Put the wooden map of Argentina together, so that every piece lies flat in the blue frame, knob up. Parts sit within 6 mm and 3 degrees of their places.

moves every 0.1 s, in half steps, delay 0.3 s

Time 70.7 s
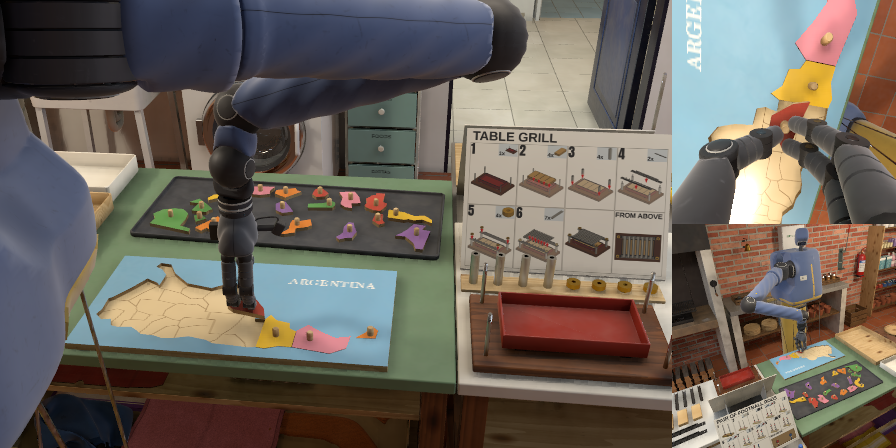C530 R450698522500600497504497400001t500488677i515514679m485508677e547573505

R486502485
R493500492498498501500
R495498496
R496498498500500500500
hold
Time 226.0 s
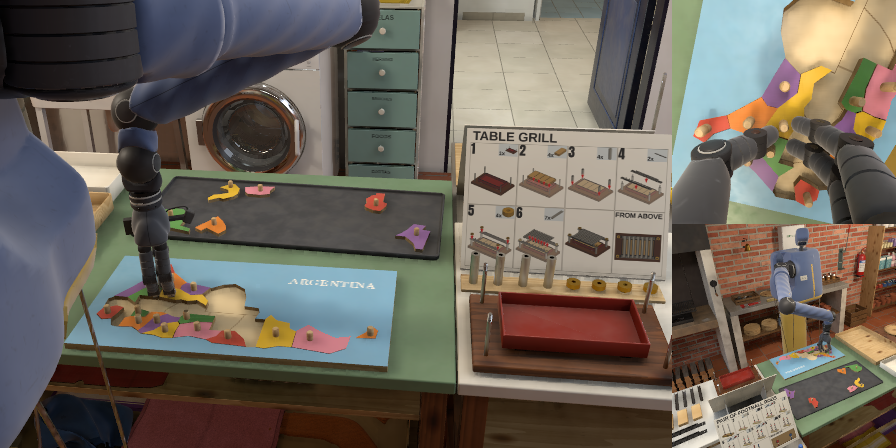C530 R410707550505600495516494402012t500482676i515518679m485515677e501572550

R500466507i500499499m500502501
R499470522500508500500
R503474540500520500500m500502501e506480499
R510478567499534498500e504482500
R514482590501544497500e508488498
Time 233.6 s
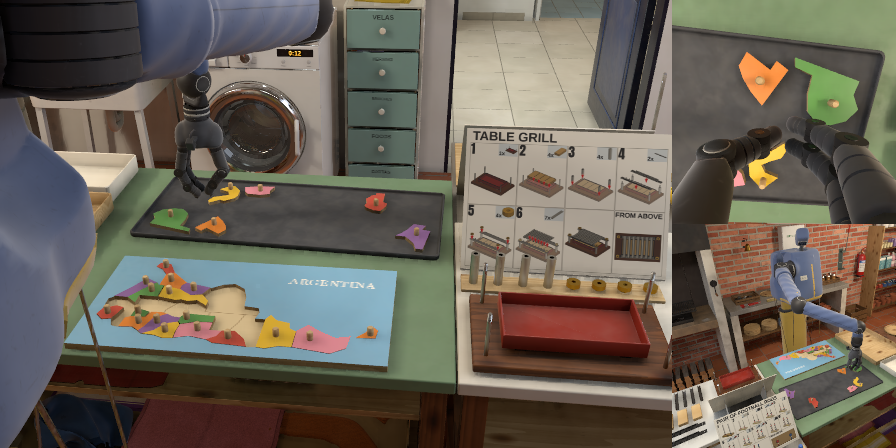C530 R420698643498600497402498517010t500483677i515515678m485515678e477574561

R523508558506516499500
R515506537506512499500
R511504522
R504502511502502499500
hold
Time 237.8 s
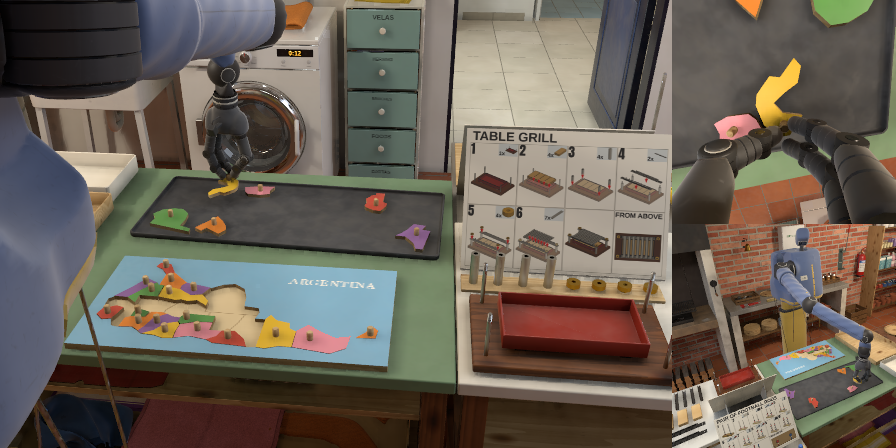C530 R429699665497600502407496537001t500487677i515514678m485508677e465576565

R455490387495478499500
R452494377495476499500e555500479
R450498374493476500500e542498484
R449498372493476500500e532496488
R447496373493476500500e520480495
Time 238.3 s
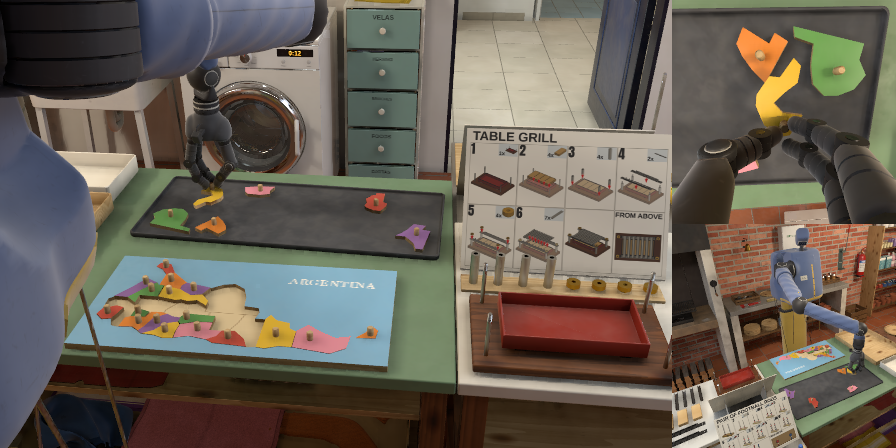C530 R419696640498600499402499521001t500487676i515514678m485508677e483574559

R450498374491476501500e514484496
R449498372491474501500e510496497
R449500372491474501500e503502498
R450498374491476501500e489480509
R448498370491476501500e486478511
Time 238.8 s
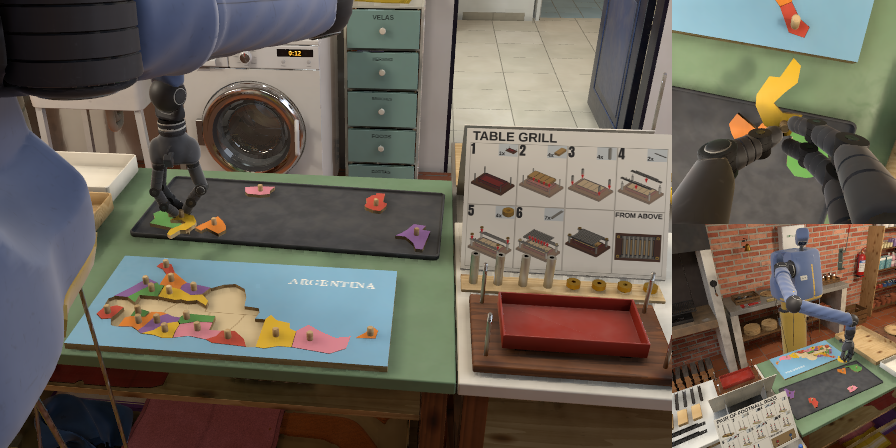C530 R406696605500600494400500498001t500487676i515514678m485508677e491570556

R448498370491476501500e482500509
R450498374491476501500e483514506
R453500383493476500500e476520507
R458504395494480501500e476518507
R464508412494484501500e471508510
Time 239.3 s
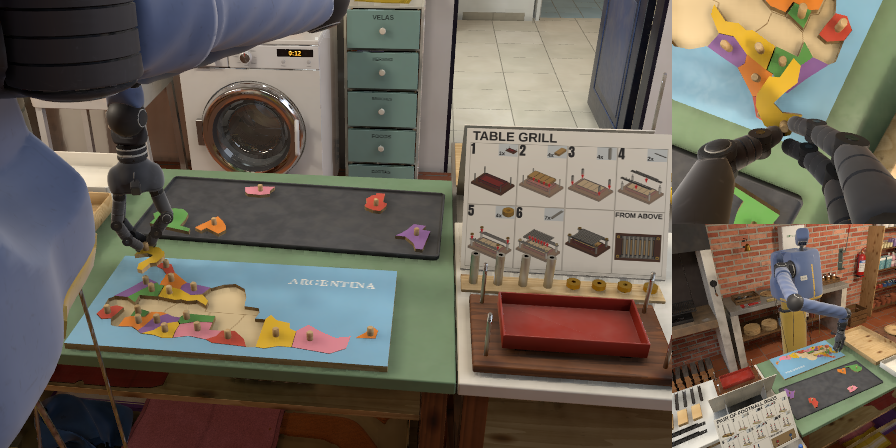C530 R393696571502599489403499476001t500487676i515514678m485508677e488568558

R471508431494486501500e464484517
R477506451496490500500e473484514
R485506467497494499500e485498507
R493508481
R497508490498498501500
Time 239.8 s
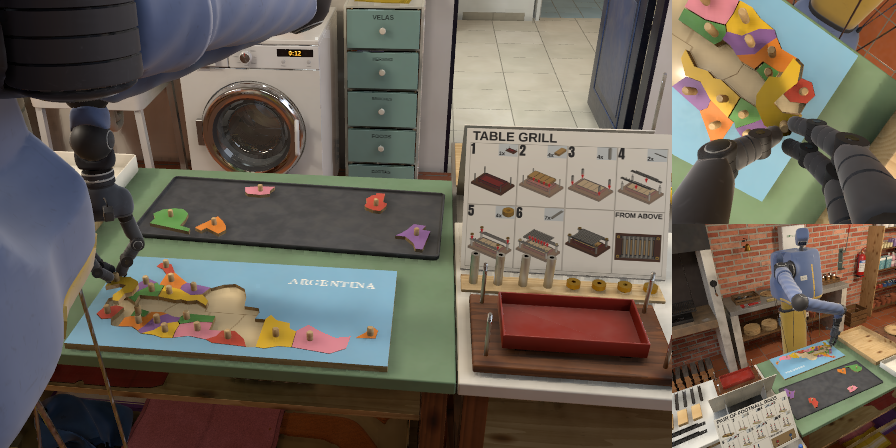C530 R385698550503599486408497462001t500487676i515514678m485508677e480568561

R498510497
R496510498
R496508498
R496506498
hold
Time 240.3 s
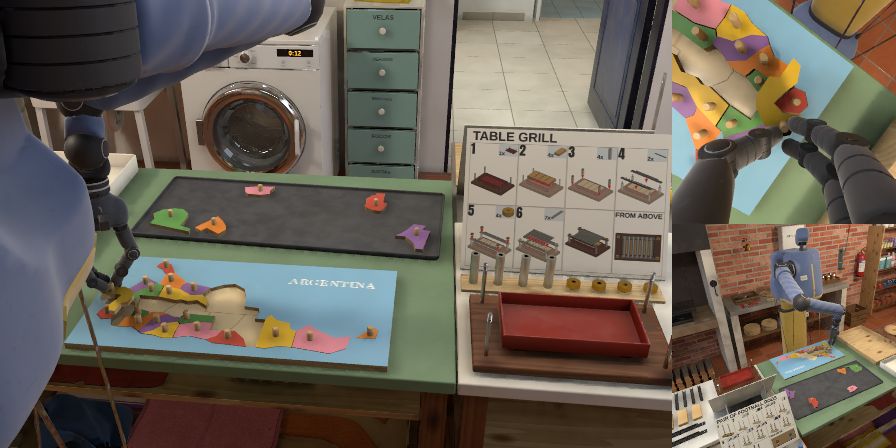C530 R384701547503599484408497460001t500487676i515514678m485508677e478570562

R499500498
hold
hold
hold
hold
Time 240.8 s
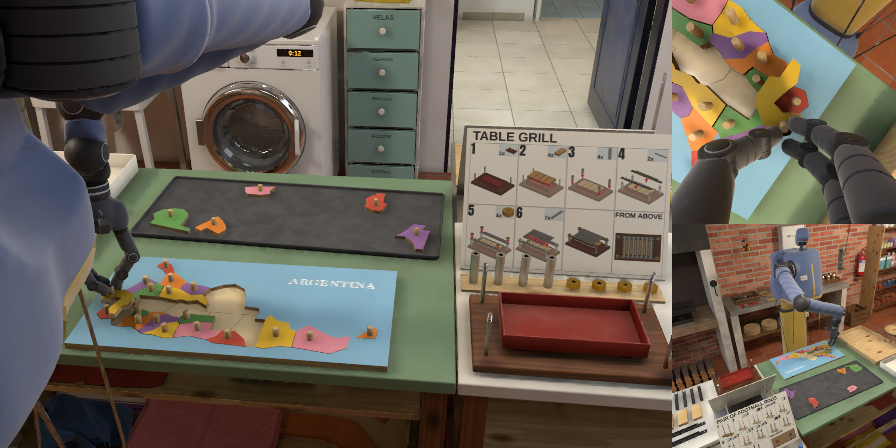C530 R384703547503599484408496460001t500487676i515514678m485508677e478571561

hold
R497500499
hold
R497498499
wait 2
R499506498495502496500
R501512497491504493500
R499512498494504494500
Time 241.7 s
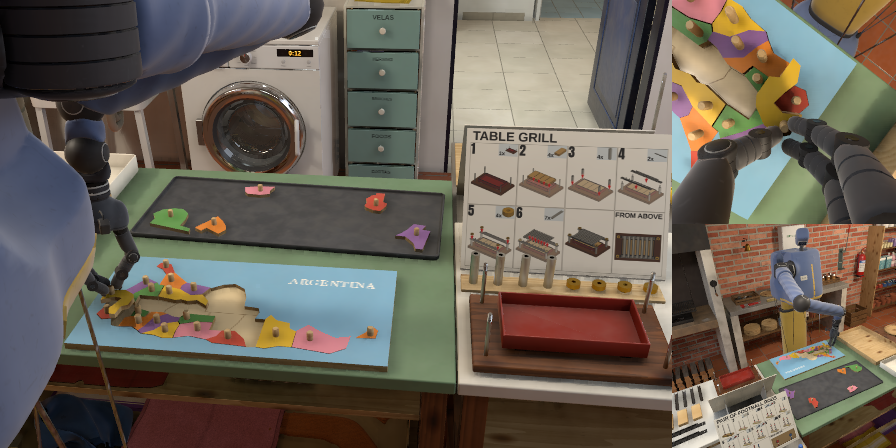C530 R384703547503599484408496460001t500487676i515514678m485508677e478571561

R499508498
R498504504
R497500507
R498498501507500503500
R500500496513500506500
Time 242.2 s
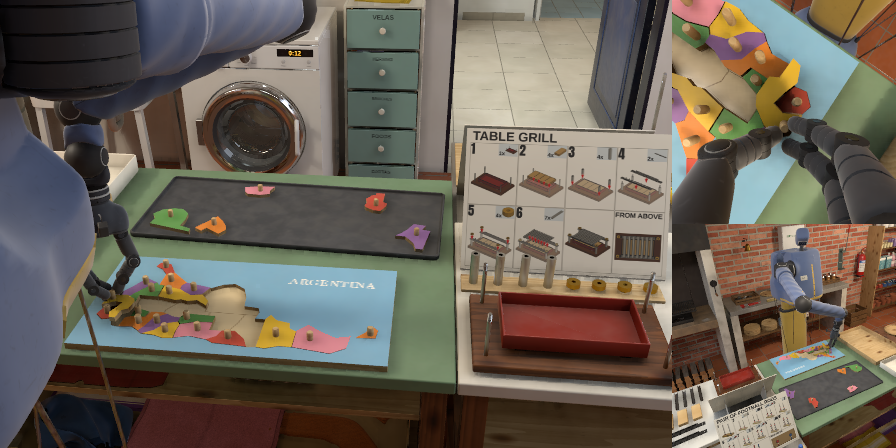C530 R384706548506598480407498463001t500487676i515514678m485508677e475573562

R502502492516500507500
R500502493515500505500
R500502493514500503500
R499502494509500504500
Re510498497
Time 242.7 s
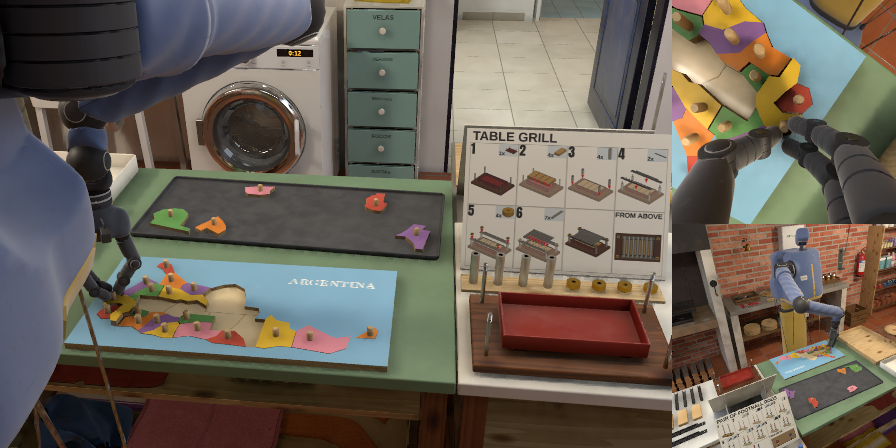C530 R385707547502599490407498462001t500487676i515514678m485508677e479574560

R498498497503500501500
hold
R497498499500500500500
hold
R499498498t500502499i500496499
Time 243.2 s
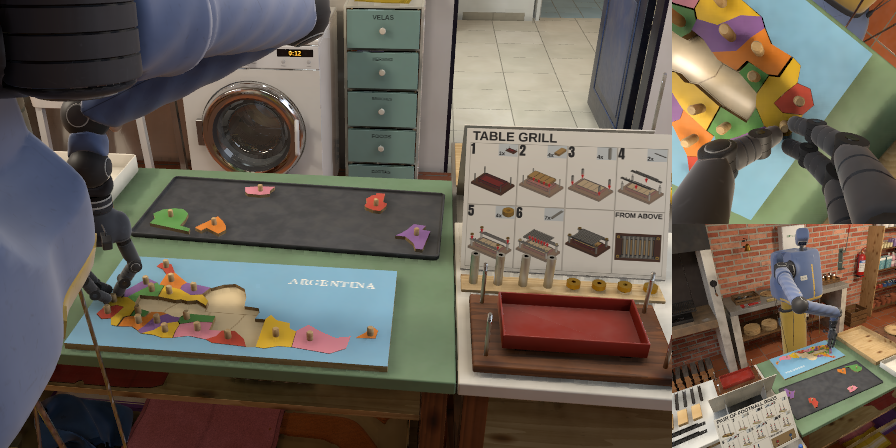C530 R385707547500600495407498462001t500487676i515514678m485508677e481574560

Rt500501500i500499500
Rt500499500i500501500m500501500
Rt500498500i500502500m500503500
Rt500496500i500503500m500504500
Rt500495500i500504500m500505500
Rt500493500i500504500m500508501
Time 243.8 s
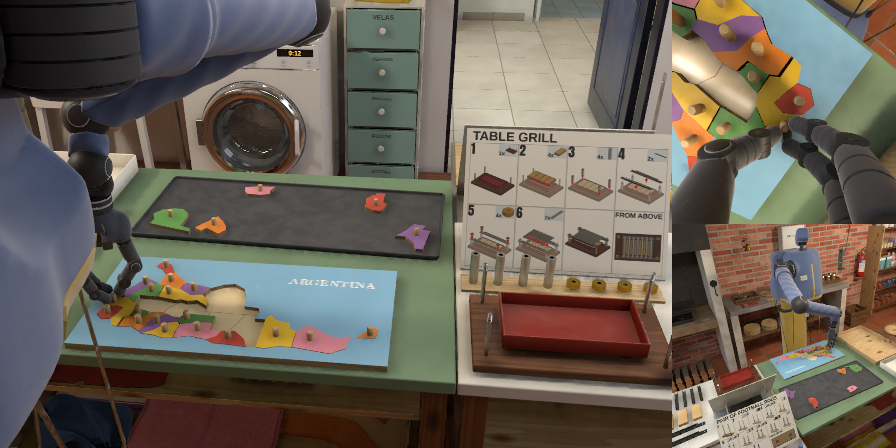C530 R385707547500600495407498462004t500486677i515515679m485509677e481574560

Rt500494500m500507501
Rt500495500
Ri500500499m500503500
hold
R496488498m500501500
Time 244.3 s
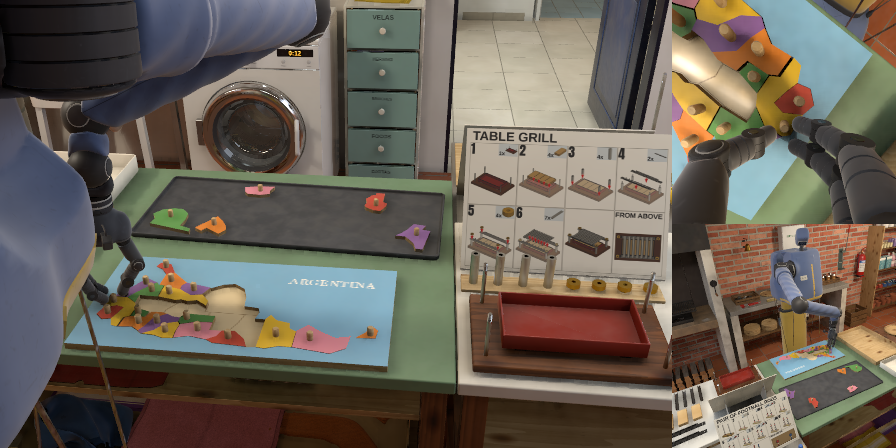C530 R385707547500600495407498462019t500478676i515520679m485518678e481574560

R496476498
R500468500t500502500
R504466507500498500500t500504500i500498500m500498500
R510470520500488500500t500502500i500499500m500499500
R518474534499478498500t500503499i500497499m500497499
R530478554499462498500t500501500i500499500m500499500e516458500
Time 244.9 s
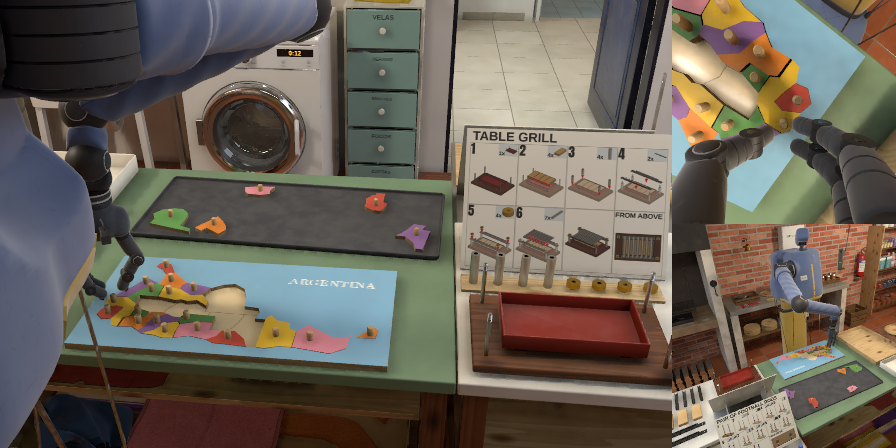C530 R385702547500600495408498462019t500478676i515519678m485519678e482570560

R540482574500448500500t500503499i500498499m500498499e521456497
R547488591500440500500t500500501i500501500m500501500e523456496
R553494596498434501500t500502500i500498500m500498500e517458497
R556496602500428500500t500502499i500499500
R556498604500426500500t500501500i500501501m500501501
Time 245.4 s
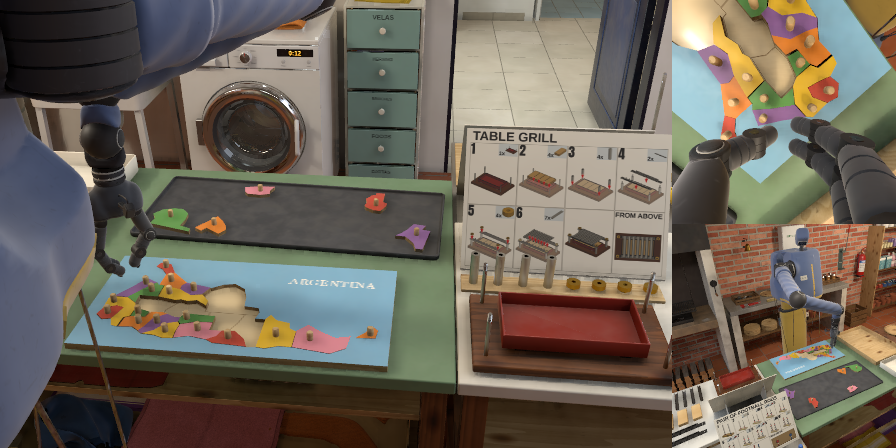C530 R393697562502600495425498434013t500481676i515517677m485517677e487559560

R556496604500428500500t500499501i500501501
R557496606500426500500t500498501
R558498601500426500500e485466509
R557496603501426502500e477464509
R555496603501428502500e480472510
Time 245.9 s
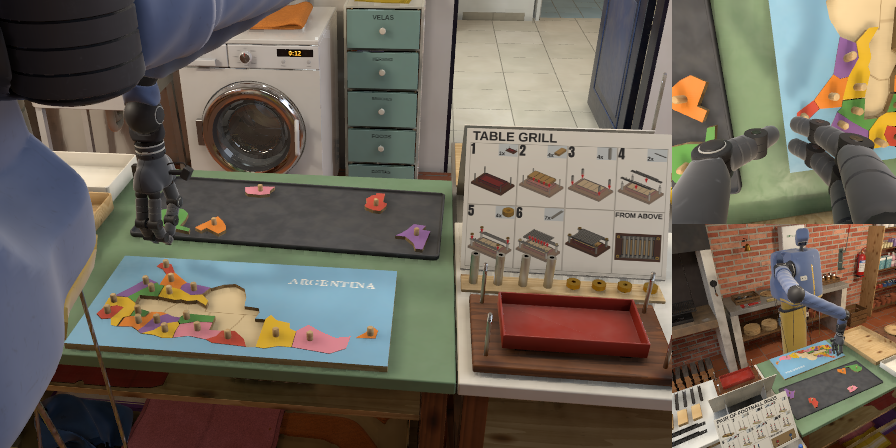C530 R409697590505600494482495402013t500482676i515517678m485517678e487550560

R558496605501426502500e476480510
R557498603501426502500e468484512
R557494606501426502500
R557496603501426502500
R556498602501428502500
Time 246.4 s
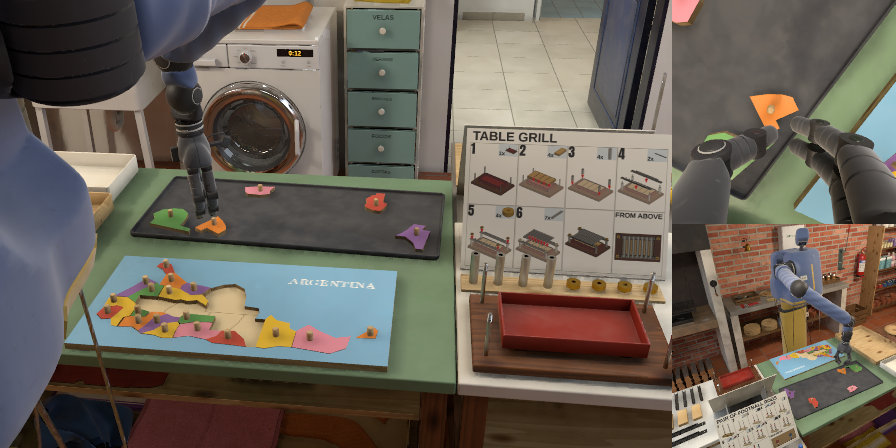C530 R425697619506600496550494413014t500481677i515517678m485518678e480541563

R555502595501432502500e463534513
R547506586501438502500e476562510
R541512569501450502500e481572504
R532514553503460501500e479568508
R523514538503470501500e480560502
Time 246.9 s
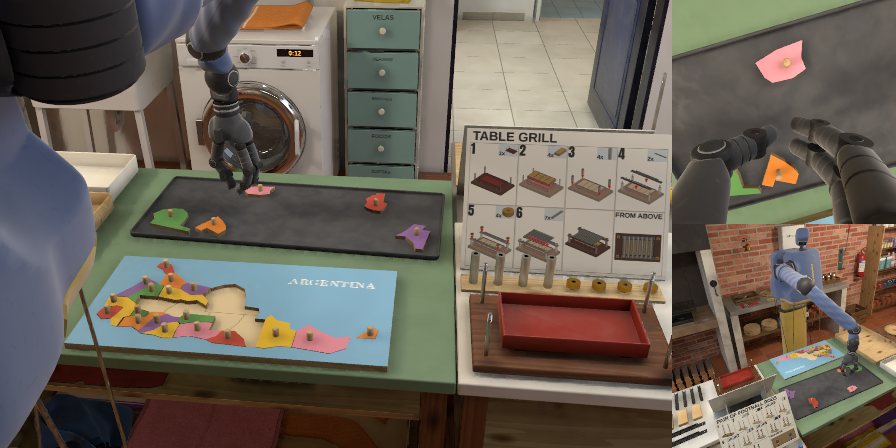C530 R441697647505600498593495463014t500481677i515517678m485518678e471546566

R512514523503480501500e481554504
R506510510502490499500e485548502
R502504503502496499500e488536503
R500500500e489522502
Re489516502
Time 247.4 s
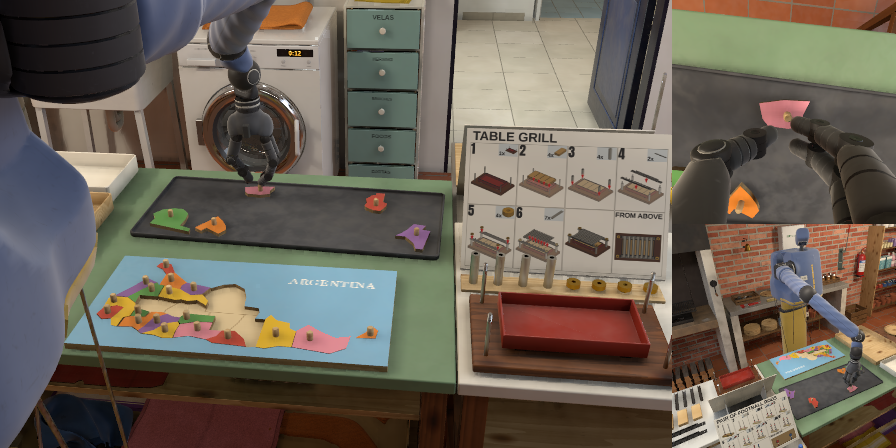C530 R448701660504600500600496492014t500481677i515517678m485518678e468558567

R498496497500500500500
hold
hold
R502500496
R506502494e494524501
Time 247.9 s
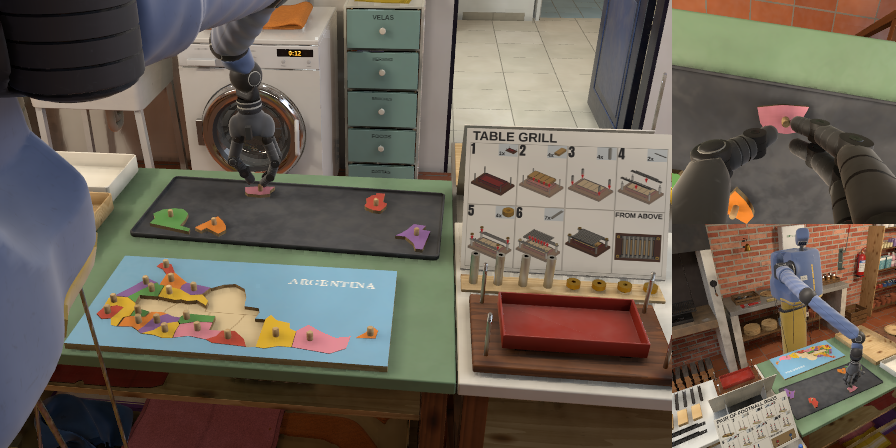C530 R448702660504600500600496493014t500481677i515517678m485518678e468559566

R504510495e492534498
R502516496e487538498
R500520496e480538502
R498516497e479532503
R498508497
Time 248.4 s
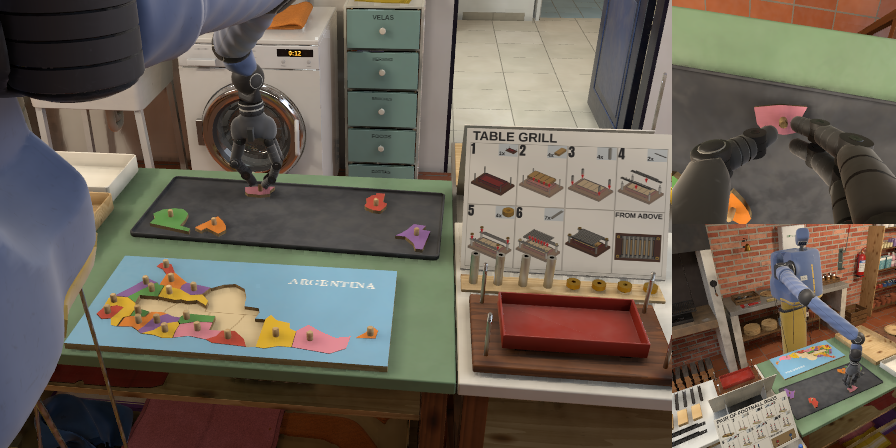C530 R449704660503600500600497493014t500481677i515517678m485518678e469563566

hold
hold
Rt500503500i500496500m500497500
R498498497t500505500i500495500m500495500
Rt500505500i500495500m500495500
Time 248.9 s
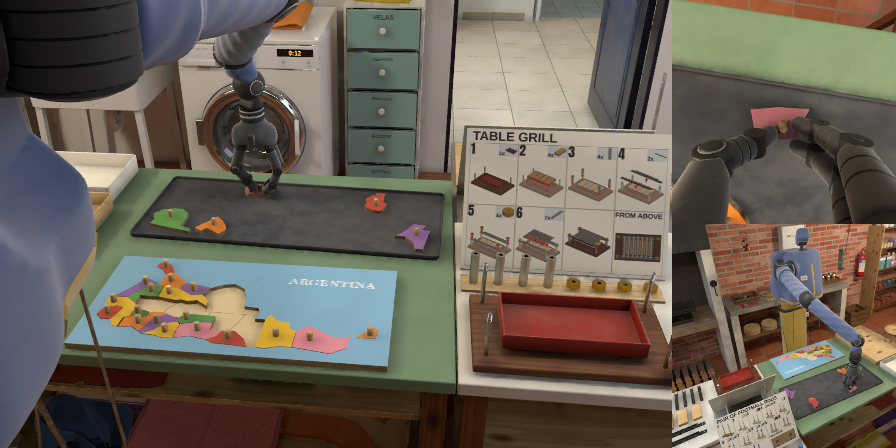C530 R449707660504600500600496493014t500481677i515517678m485518678e468565566

Rt500505500i500495500m500495500
Rt500501500i500499500m500495500
Rm500495500
Rt500503499i500497499m500499500
Rt500505498i500494498m500499499
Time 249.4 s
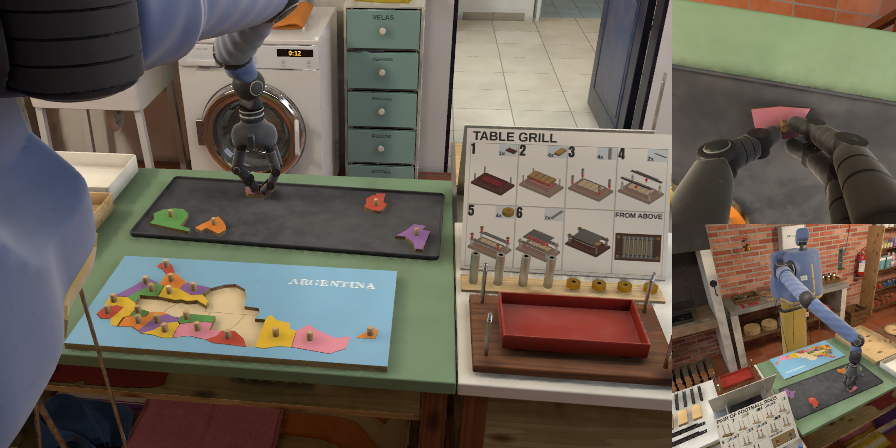C530 R449707660504600500600496493004t500486677i515513679m485511678e468565566

hold
Rt500505498m500499499
hold
hold
hold
hold
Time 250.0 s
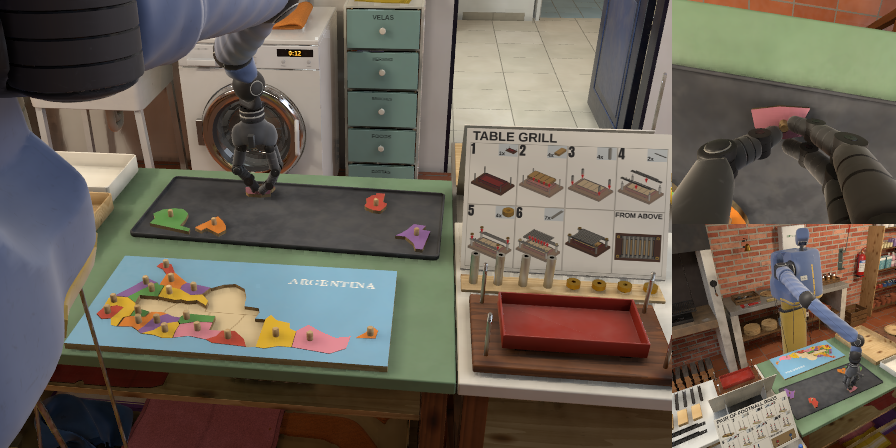C530 R449707660504600500600496493001t500487676i515513679m485508677e468565566

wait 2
R498482497
R498468497
R499458494
R495458487
R490464476
R481476457499502498500
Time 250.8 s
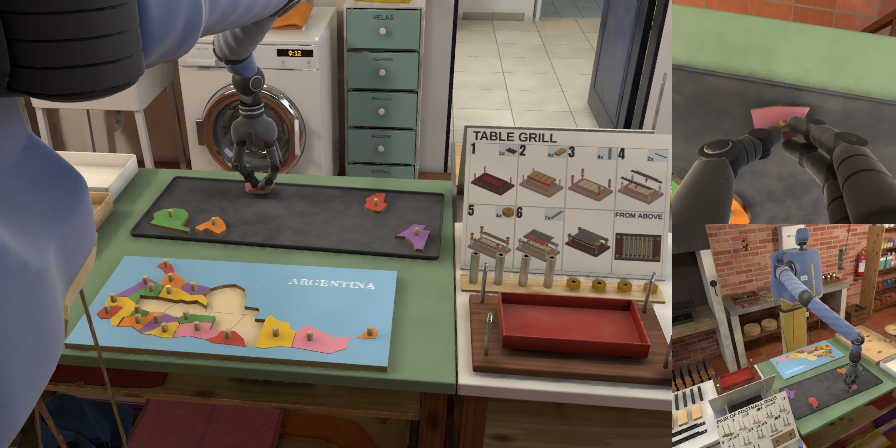C530 R449702659504600500600496493001t500487676i515513679m485508677e471561565

R473482432496504498500
R466486408496506498500
R457490390496508498500
R452494377495510496500
R452498373495510496500
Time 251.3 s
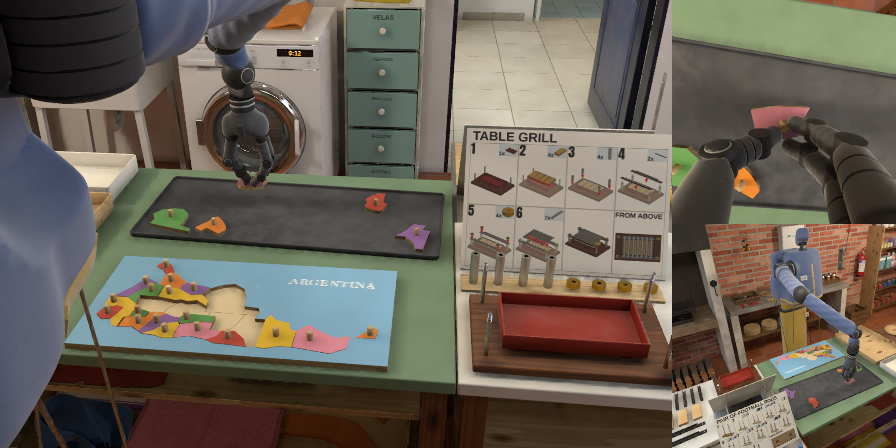C530 R444697645505600499599495490001t500487676i515513679m485508677e482553562

R449498372495510496500
R450498374495508496500
R450500374495508496500e511506496
R450500374495510496500e507504496
R451498371495510496500
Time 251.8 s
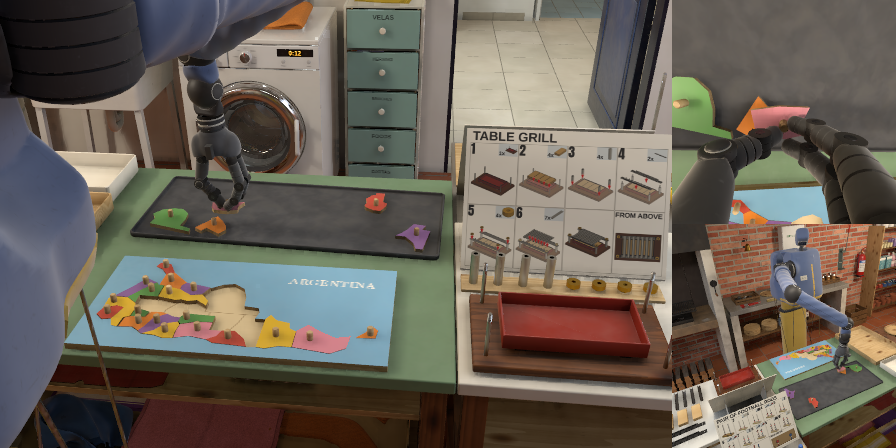C530 R431696612509600497598491482001t500487676i515513679m485508677e494550557

R449496372495510496500
R450500369495510496500
R450500374495510496500e484518508
R451500375494508494500
R453500383494508494500
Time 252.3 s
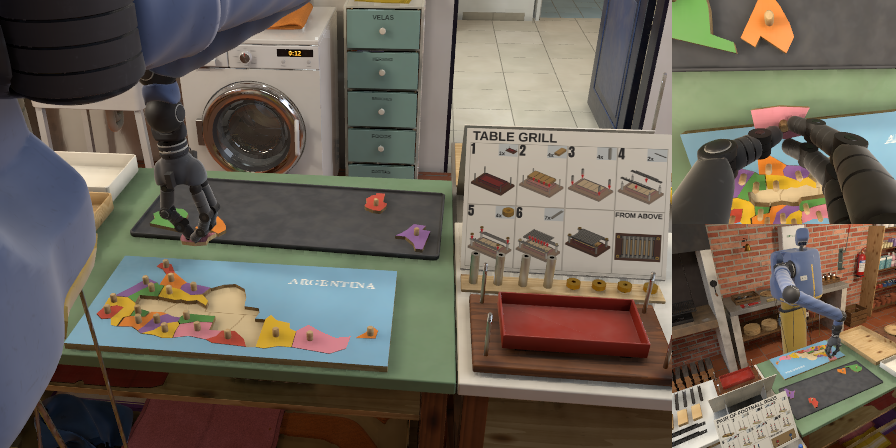C530 R418696577512599494595487473001t500487676i515513679m485508677e495553556

R459502396495508496500
R466504413496506498500
R475504431498504497500e476516510
R482504450498504497500
R485502467
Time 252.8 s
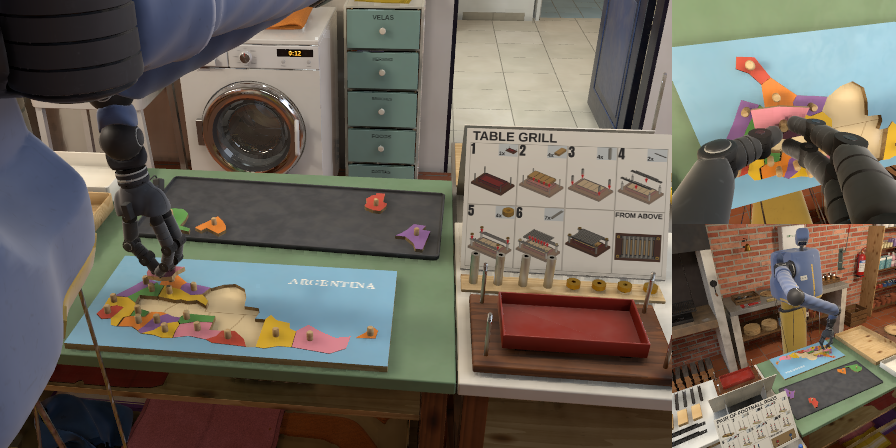C530 R407697548515598490593482467001t500487676i515513679m485508677e487558560

R490504480
R494506490
R497510495
R499512498
R499510498
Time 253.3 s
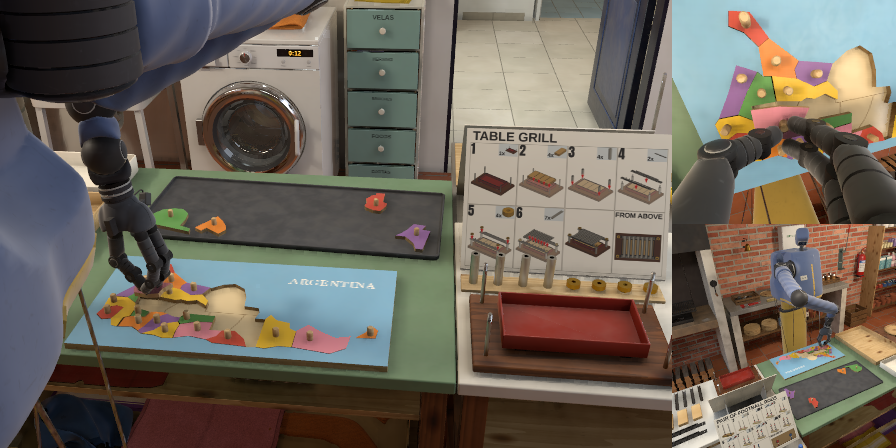C530 R405699540516598489592481465001t500487676i515513679m485508677e483561561

R497504499
R496502498
hold
hold
hold
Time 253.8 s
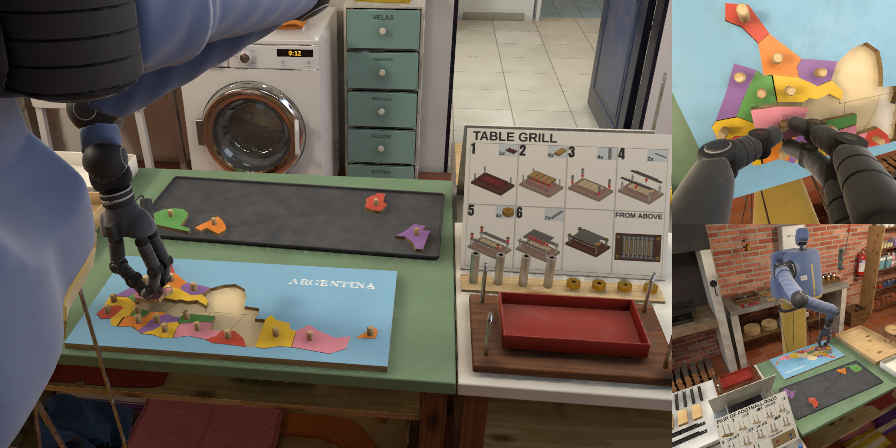C530 R405701540516598489592481466001t500487676i515513679m485508677e482563561

hold
hold
R497498499
hold
hold
R499498498
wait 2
R501504497
R502512496498498501500
R501512497
R499506498t500503499i500493498
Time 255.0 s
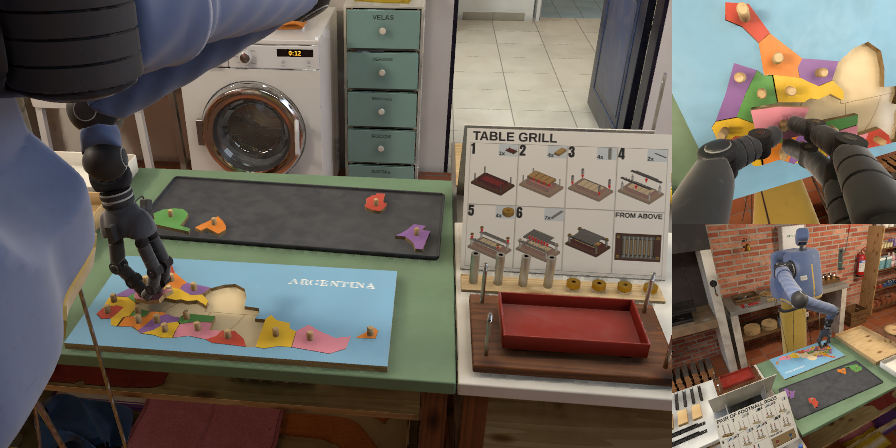C530 R405702540516598489592481466001t500487676i515513679m485508677e482564561

R496502500
R494500501
R496502498505498504500
R500504496509500511500
R504506495510500513500
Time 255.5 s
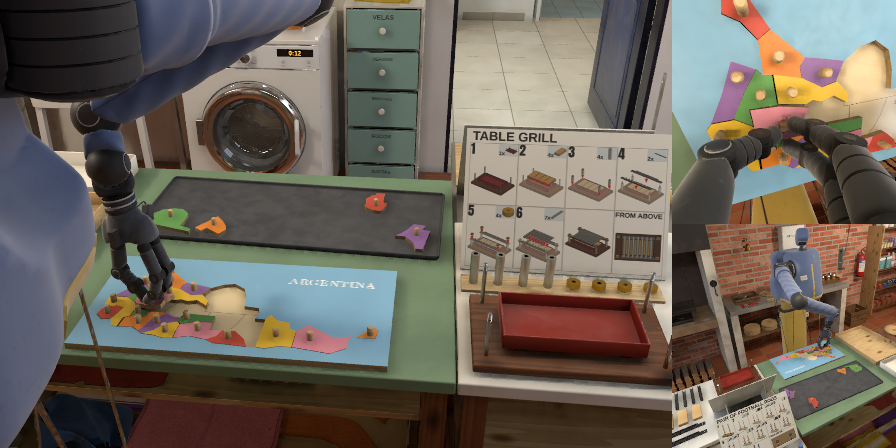C530 R405704540516598488592481467001t500486677i515513679m485508677e483566561

R506508494510500513500
R503508493509500511500
R501506495507500508500
R499502498505500504500
hold
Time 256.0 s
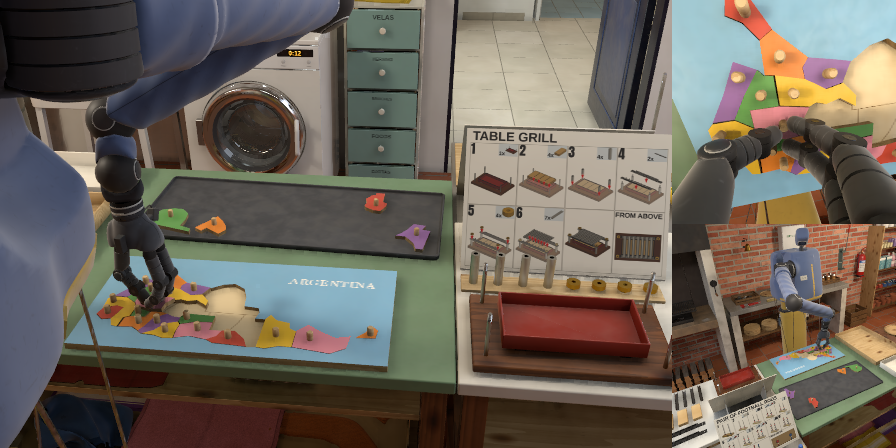C530 R405707539506600497594493466001t500486677i515513679m485508677e493568555

hold
R499498498
hold
hold
Rt500502500i500497499
Rt500501500i500500501
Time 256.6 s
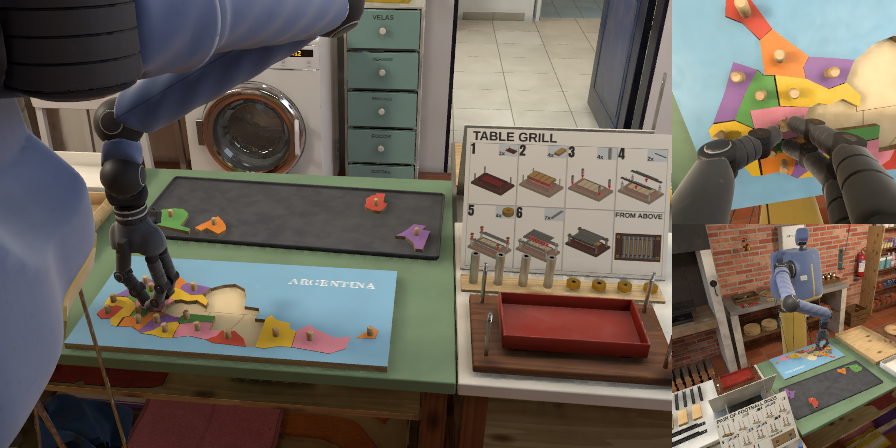C530 R406707539504600499594496466001t500486677i515512679m485508677e495569554

Rt500498500i500502500m500502500
Rt500497500i500503500m500503500
Rt500496500i500504499m500505500
Rt500494500i500505499m500506500
Ri500503499m500506501
Rt500495500
Ri500499500m500503501
Ri500499500
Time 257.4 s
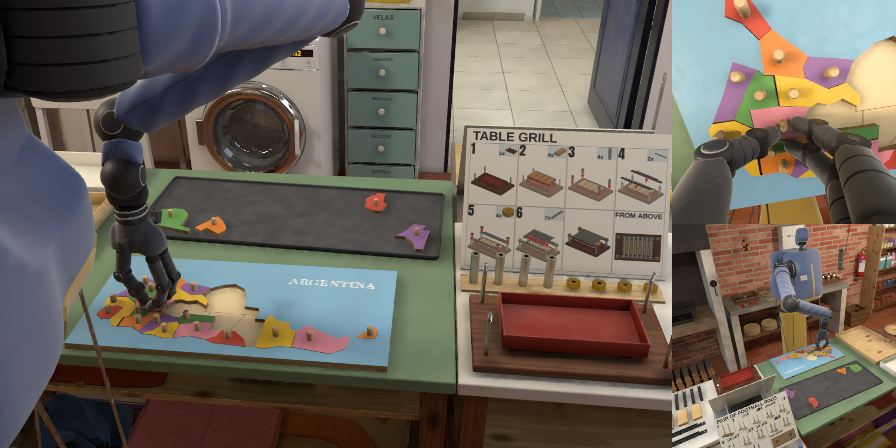C530 R406707539504600498594496466011t500482677i515518679m485514677e495569554

R499492498
R499482498
R501472502t500502500
R504466502e511472498
R510468508
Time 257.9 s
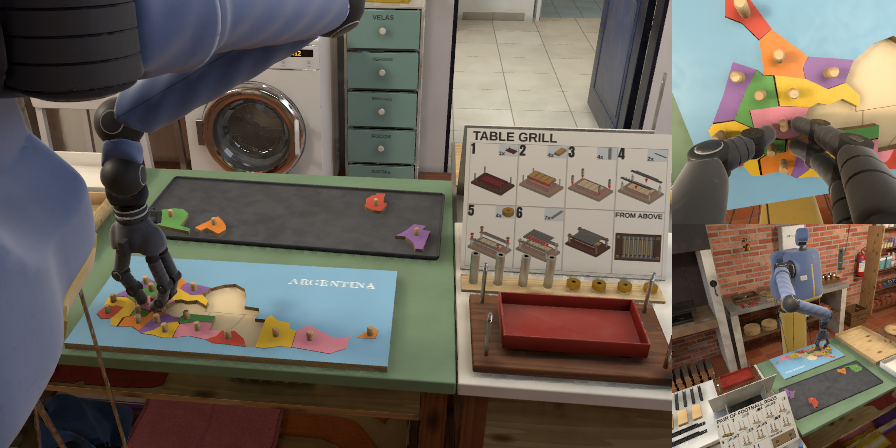C530 R406706539504600499594496466016t500478677i515518678m485517678e496568554

R520472518t500501500
R538476533500502500500t500501500
R559480551
R577486566500504500500
R587492576e567472455
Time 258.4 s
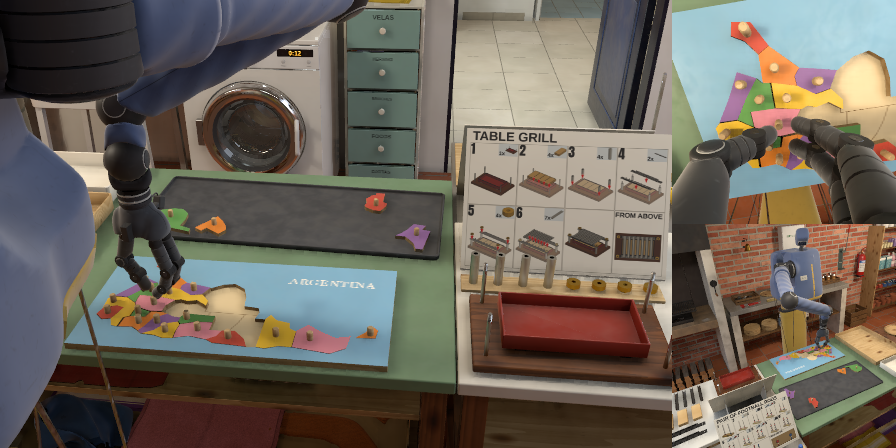C530 R410699543504600499594496466014t500480677i515518678m485517678e502560552

R593496582500504500500e562472456
R594496583500504500500
R595496581500504500500
R599496583502504499500
R595498581502504499500
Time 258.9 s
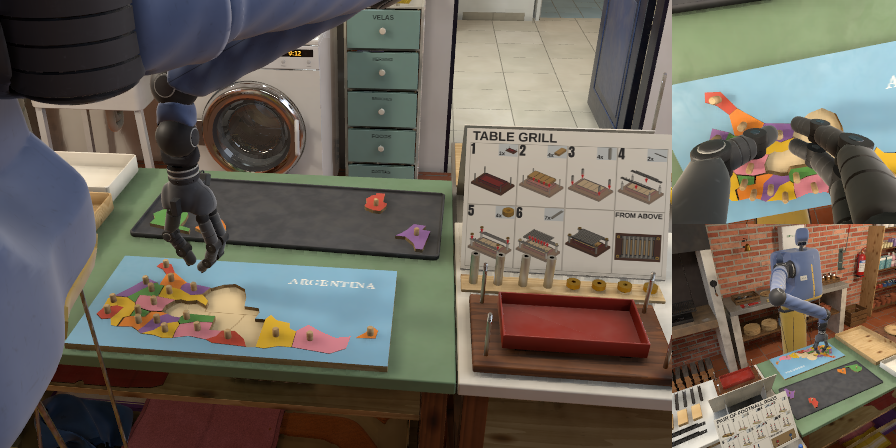C530 R432697563504600498593496462014t500481676i515518678m485517678e519553540

R593498582e523492479
R596496582502504499500e517490485
R596496582502504499500e513494487
R595494581502504499500e508498493
R596496582502504499500
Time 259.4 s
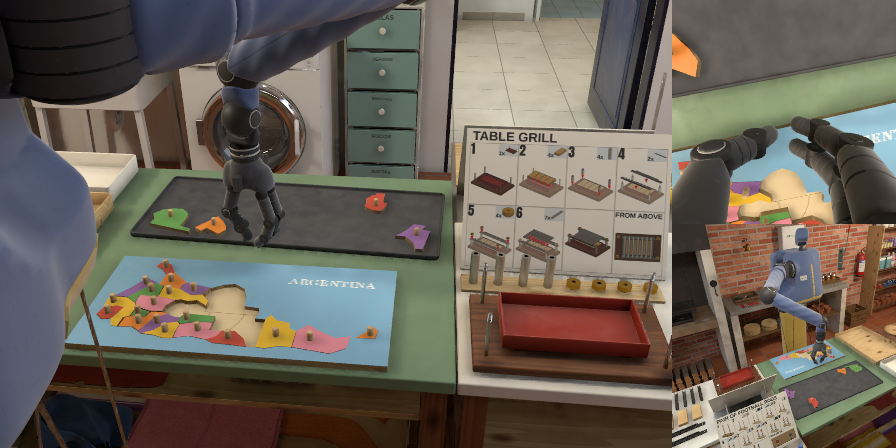C530 R459697585503600497591496460014t500481676i515518678m485517678e528549533

R596498582502504499500
R596498582502504499500
R594494583
R593496582503504498500
R588498578
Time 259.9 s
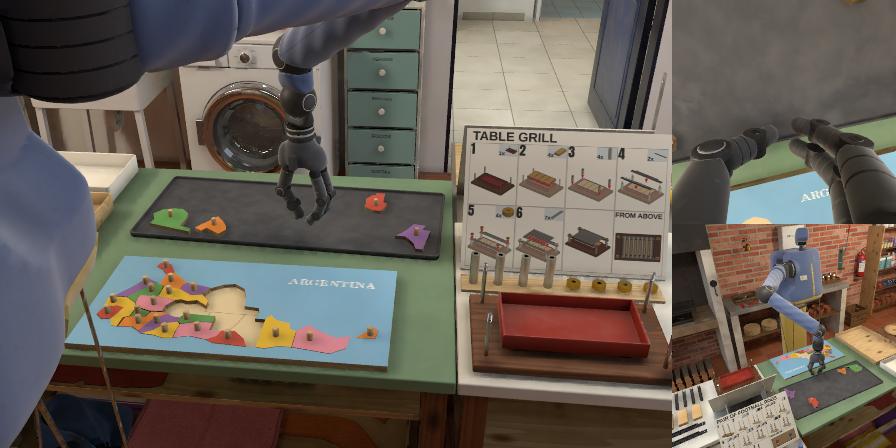C530 R486697608503600497590496456014t500481676i515518678m485517678e528549533

R582504570502502499500
R571508560502502499500e462544530
R558514549e461548528
R541516534502502496500e463542524
R525512522
